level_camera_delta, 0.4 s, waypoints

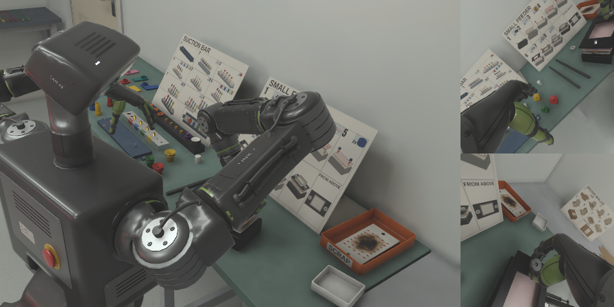R 75 655 890, 0 100 0, 75 0 -66, 20, tips 14 27 125, 23 61 125, 6 63 125, -10 43 56, -22 41 51. L -248 597 1153, 0 100 0, -92 0 -39, 96, tips 15 9 124, 21 -103 125, 4 -102 125, -12 -103 122, -28 -102 104. Base. Camera 1563, 2 50 87, 100 -5 0

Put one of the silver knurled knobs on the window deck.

R498500499500463501498t500499500i500501500m500501500r500500500l500500500 L500500500500500500499t500500500r500500500l500499500 B500500500
